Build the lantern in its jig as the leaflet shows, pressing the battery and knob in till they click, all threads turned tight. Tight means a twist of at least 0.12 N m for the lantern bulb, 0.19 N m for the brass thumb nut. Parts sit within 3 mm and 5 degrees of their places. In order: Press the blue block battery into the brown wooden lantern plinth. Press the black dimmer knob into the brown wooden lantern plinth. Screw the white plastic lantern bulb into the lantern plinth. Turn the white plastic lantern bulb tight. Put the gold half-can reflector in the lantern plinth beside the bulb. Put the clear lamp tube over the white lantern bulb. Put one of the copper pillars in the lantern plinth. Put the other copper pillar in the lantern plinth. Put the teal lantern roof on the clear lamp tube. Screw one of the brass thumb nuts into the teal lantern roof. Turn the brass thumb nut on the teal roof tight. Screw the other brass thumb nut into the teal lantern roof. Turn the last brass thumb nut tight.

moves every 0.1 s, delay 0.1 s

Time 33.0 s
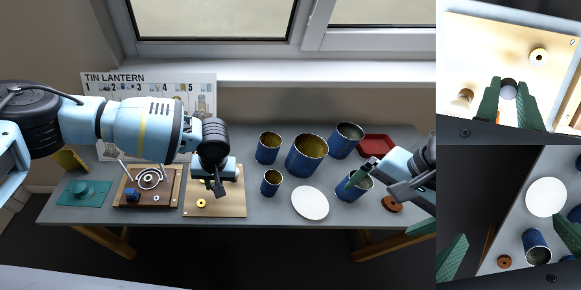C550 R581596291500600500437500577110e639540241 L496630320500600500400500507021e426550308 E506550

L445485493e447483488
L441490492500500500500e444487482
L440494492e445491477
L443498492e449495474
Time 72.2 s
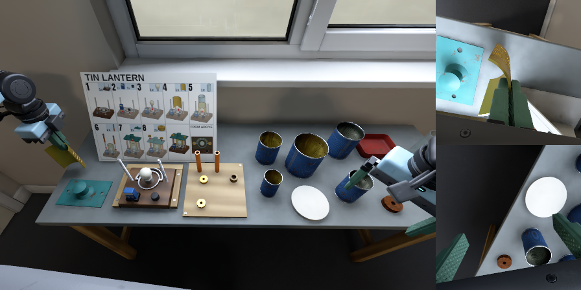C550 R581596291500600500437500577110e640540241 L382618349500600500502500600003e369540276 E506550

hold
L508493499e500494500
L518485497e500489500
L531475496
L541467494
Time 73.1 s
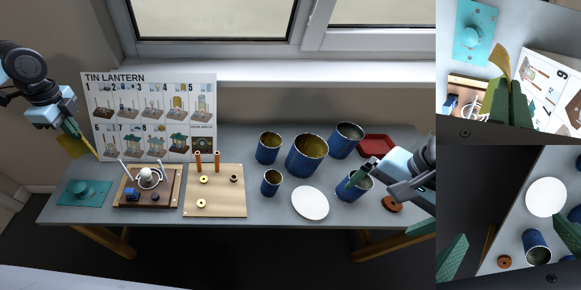C550 R581596291500600500437500577110e640540241 L407597346499600500502500600003e372530278 E506550

L553468492e516481514
L556477491
L556487492
L552496493500500500500
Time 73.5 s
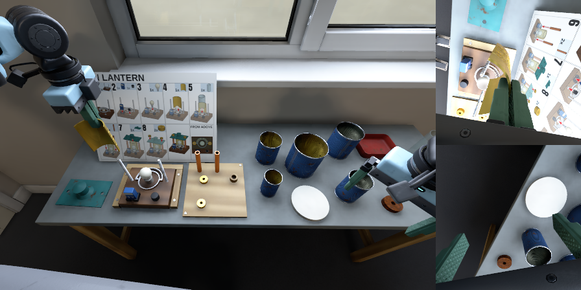C550 R581596291500600500437500577110e640540241 L427586342500600500501500600003e377524283 E506550

L541506494
L529513496
L516526498e510505509
L507537499
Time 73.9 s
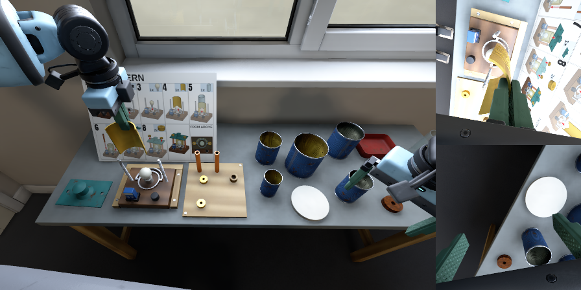C550 R581596291500600500437500577110e639540241 L445587340499600500501500600003e385524291 E506550

L502543500
L500543500
L499535501
L500525500
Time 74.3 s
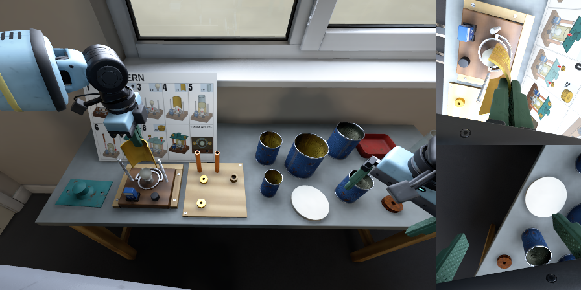C550 R581596291500600500437500577110e640540241 L447604339500600499501501600003e387530293 E506550

L500513500
hold
hold
hold
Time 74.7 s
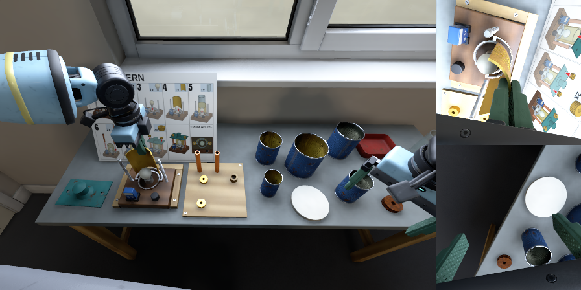C550 R581596291500600500437500577110e640540241 L447611339500600500501500600003e388534294 E506550

L500505500500502500500e503499502
L500511500500503500500
L500512500
L500511500
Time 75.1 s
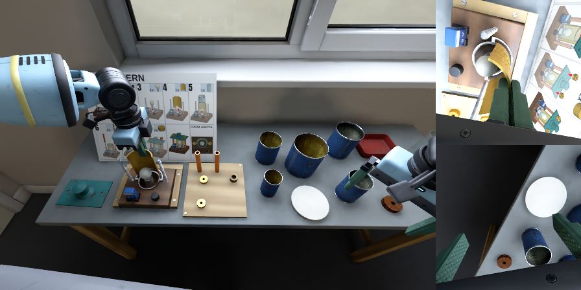C550 R581596291500600500437500577110e639540241 L447614339500600500504500600003e388534294 E506550

L500510500
L500509499
L500505499
hold
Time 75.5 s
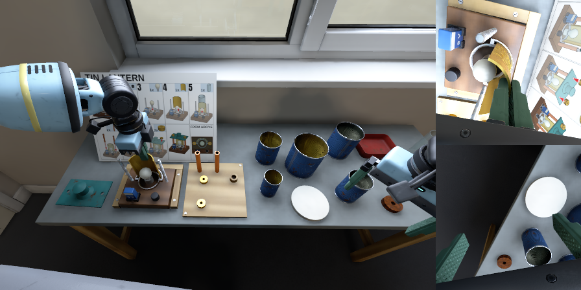C550 R581596291500600500437500577110e639540241 L447618339500600500504500600003e389536295 E506550

hold
L500501500500500500514
hold
hold
hold
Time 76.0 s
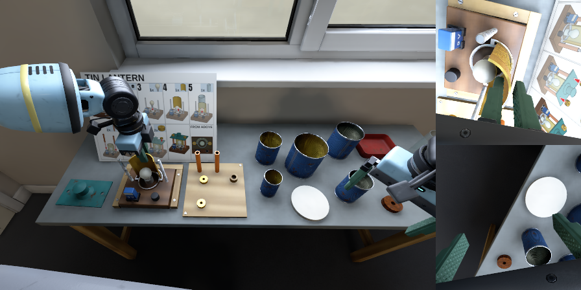C550 R581596291500600500437500577110e639540241 L447618339500600500504500600017e389536295 E506550

L500495500
L500487500
L499479497
L496474491
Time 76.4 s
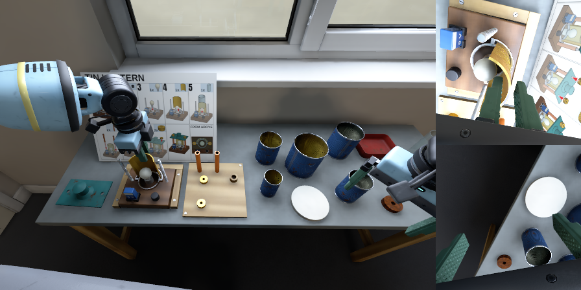C550 R581596291500600500437500577110e640540241 L447616339500600500504500600017e389535294 E506550

L492473482e483485486
L488476472e478485481
L484479463500500500500
L481479457
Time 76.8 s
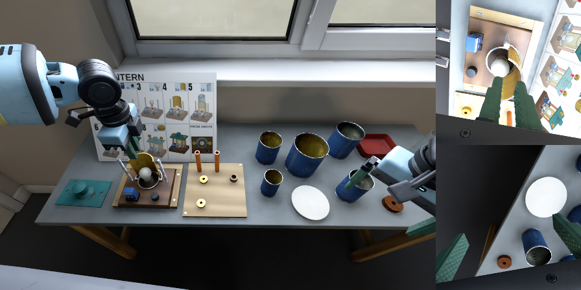C550 R581595291500600500437500577110e639540241 L442604330500600500504500600017e379529286 E506550

L481482456
L483486460
L486491467
L489494476
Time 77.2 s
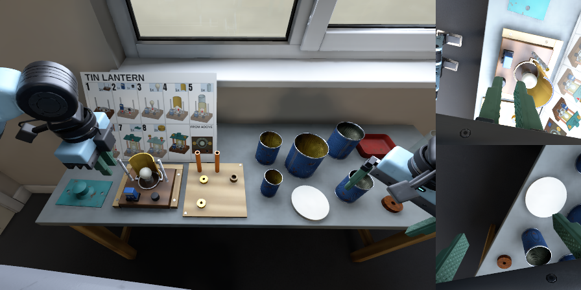C550 R581596291500600500437500577110e640540241 L436597314500600501504499600017e369529275 E506550

L493497485
L497499493
hold
hold
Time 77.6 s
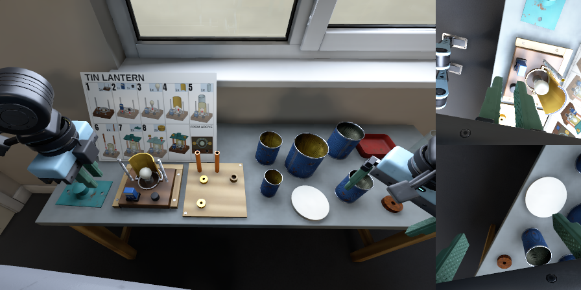C550 R581596291500600500437500577110e640540241 L432595307500600500504500600017e365530269 E506550

hold
B501498500
B502494501
B503489502
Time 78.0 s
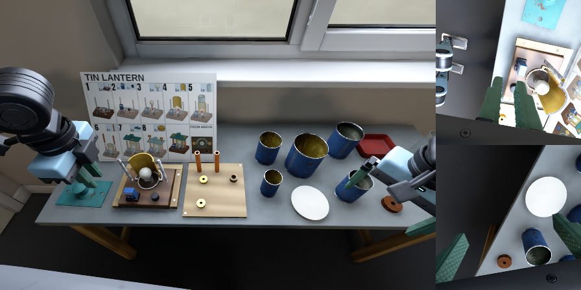C549 R581595291500600500437500577110e640540241 L432595307500600500504500600017e365530269 E506550

B503485503
B504481503
B506477504
B507473505
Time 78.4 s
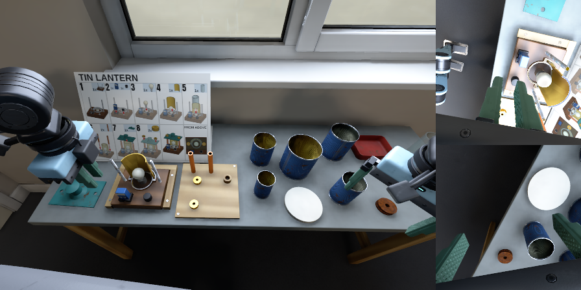C549 R581596291500600500437500577110e639540241 L432595307500600500504500600017e364530270 E506550

B508470505
B509468505
B509466506
B509464507
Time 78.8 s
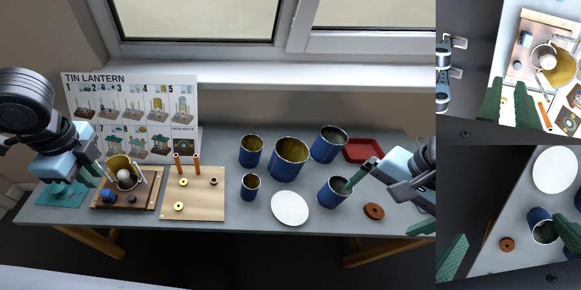C550 R581596291500600500437500577110e640540241 L432595307500600500504500600017e365530269 E506550

B510463507
B510462506
B510462506
B510462506
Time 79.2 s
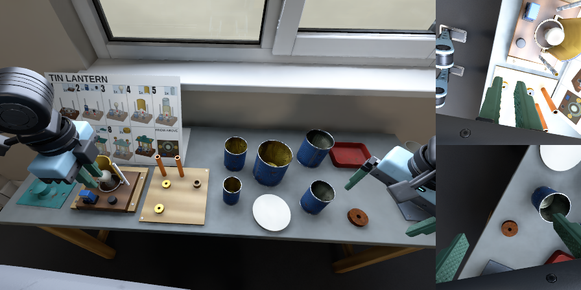C550 R581596291500600500437500577110e637540240 L432595307500600500504500600017e363530269 E506550

B510463507
B509464507
B508466506
B508469505
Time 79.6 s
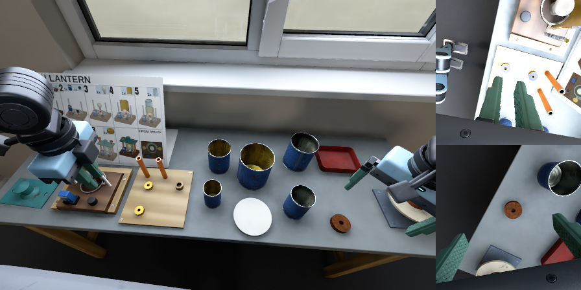C550 R581596291500600500437500577110e638540240 L432595307500600500504500600017e363530269 E506550

B508472505
B507475504
B506478504
B504482503
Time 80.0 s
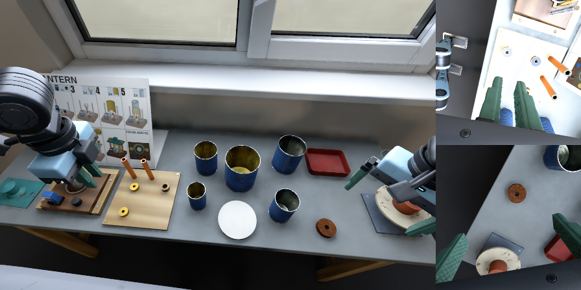C550 R581596291500600500437500577110e638540241 L432595307500600500504500600017e364530269 E506550

B503486502
B502490501
B502495501
hold
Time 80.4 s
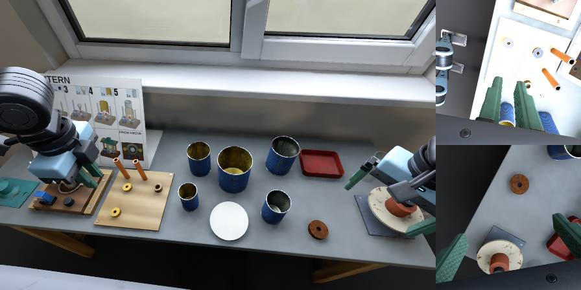C550 R581596291500600500437500577110e639540241 L432595307500600500504500600017e365530269 E506550

hold
hold
hold
hold
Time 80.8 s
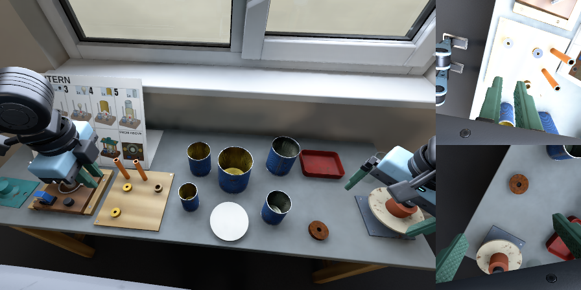C550 R581596291500600500437500577110e640540241 L432595307500600500504500600017e365530270 E506550

hold
hold
R506501505500500500460
R514502512500500500460
R524503521500499500460
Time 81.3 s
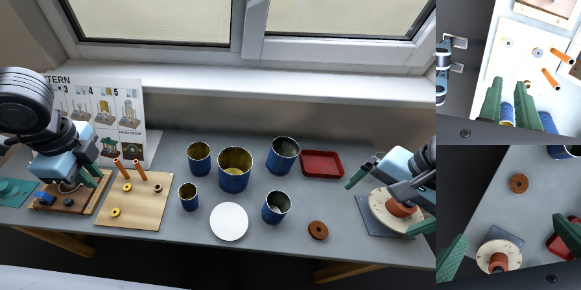C550 R582596292500600500437500577109e640540241 L432595307500600500504500600017e365530269 E506550

R531505527500499500460
R532506527500500500460
R530507526500500500460
R534509530501499499473
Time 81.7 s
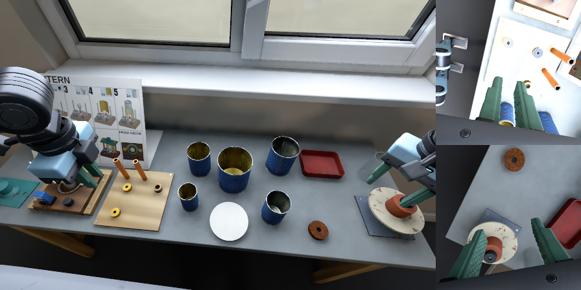C550 R595598303499600499436500577044e640541241 L432595307500600500504500600017e365530269 E506550

R540512535
R544514538500499500500
R545514539500499500500e491502521
R541513537e490501521
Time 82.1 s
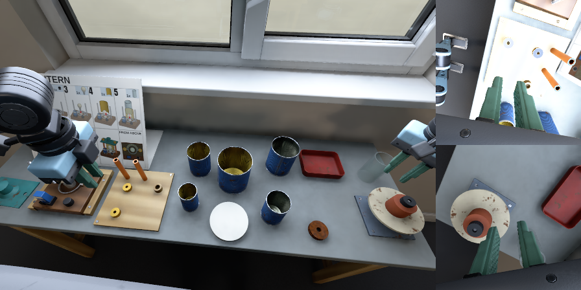C550 R610603316500600499435500576024e638543245 L432595307500600500504500600017e365530269 E506550

R536511533501499499500
R529511526
R522512520
R516513514
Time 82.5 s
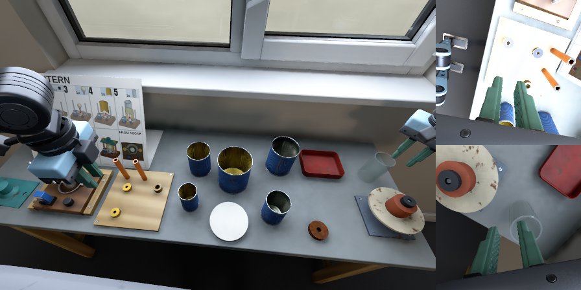C550 R626608329500600499434500575024e633544254 L432595307500600500504500600017e365530269 E506550

R511513510
R505508505
R501503502
hold
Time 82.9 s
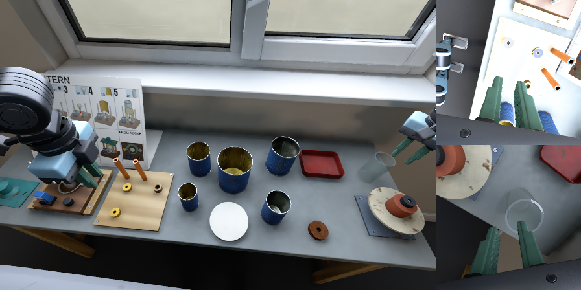C550 R631613334500600500434500575024e631547258 L432595307500600500504500600017e365530269 E506550

R500500500
R500501500
R500507499
R500514498
R500519498
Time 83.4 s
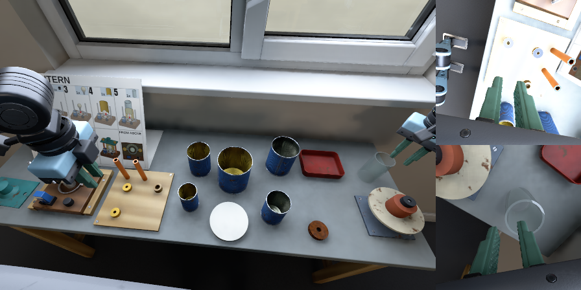C550 R631616333500600500434500575024e631548258 L432595307500600500504500600017e365530269 E506550

R500521499
R500519500
R500515500
R500509500
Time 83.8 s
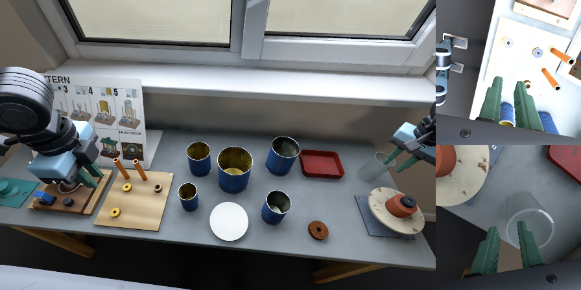C550 R631624333500600500434500575024e630551259 L432595307500600500504500600017e365530269 E506550

hold
hold
R499500500500500500476
hold
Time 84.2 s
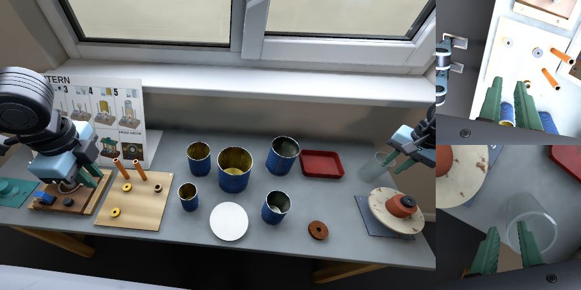C550 R631625333500600500434500575023e630551259 L432595307500600500504500600017e365530269 E506550

R500500500
hold
hold
hold
R500499500
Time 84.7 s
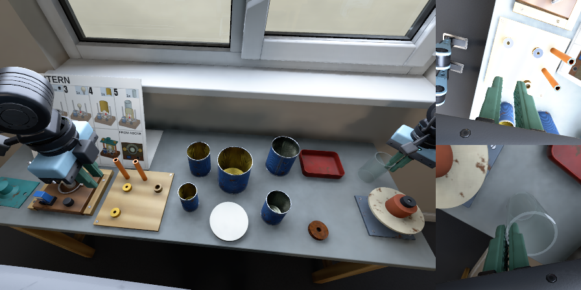C550 R631625333500600500434500575004e630551259 L432595307500600500504500600017e365530269 E506550

R500493500
R500485500
R500474500
R501464500
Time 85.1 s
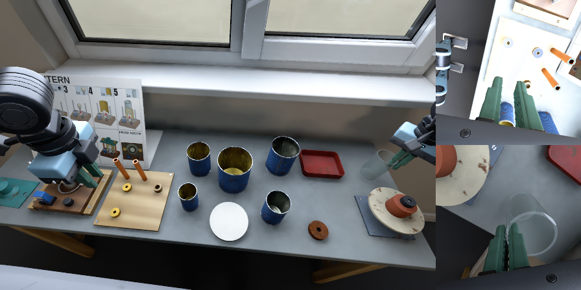C550 R631618333500600500434500575004e630549258 L432595307500600500504500600017e365530269 E506550

R500456500
R500452500
R500453500
R500457499e501481499
